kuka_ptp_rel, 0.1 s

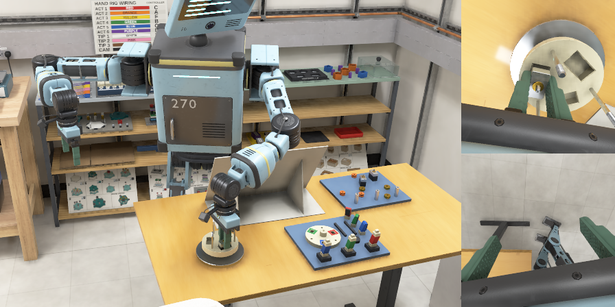R joints 99 93 -90 129 -93 87 91, 304 -431 224, 0 -1 -100, -81 -58 1, 110. L joints 89 17 -96 60 -98 74 -14, 568 132 66, 0 1 -100, -86 -51 0, 21. Torso joints 491. Base. Camera 1931 187 1074, -89 -3 -45, -4 100 2

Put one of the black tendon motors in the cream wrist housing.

R: PTP_REL {A1 -0.03, A2 -0.11, A3 -0.03, A4 -0.11, A5 -0.01, A6 -0.01, A7 0.00}
L: PTP_REL {A1 -0.06, A2 -0.11, A3 0.01, A4 -0.26, A5 0.04, A6 -0.01, A7 -0.16}
L: GRIP(12.3)
